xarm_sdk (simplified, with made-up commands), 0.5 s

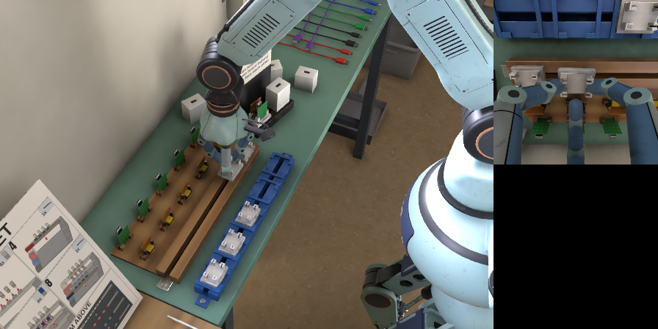R 447 14 73, 0 0 -100, 67 74 0, 25, tips 0 -24 146, 20 15 146, -12 7 142. Base. Camera 215 805 1031, 15 -63 -76, -97 -23 0
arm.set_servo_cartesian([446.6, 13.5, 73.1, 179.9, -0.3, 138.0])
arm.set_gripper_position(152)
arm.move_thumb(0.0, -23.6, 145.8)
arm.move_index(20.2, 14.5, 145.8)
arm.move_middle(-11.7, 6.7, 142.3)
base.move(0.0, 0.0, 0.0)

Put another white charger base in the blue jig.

arm.set_servo_cartesian([379.2, 28.8, 72.7, 179.8, -1.9, 138.5])
arm.set_gripper_position(60)
arm.move_thumb(0.0, -15.6, 142.8)
arm.move_index(12.6, 4.3, 141.8)
arm.move_middle(-11.1, 6.2, 142.3)
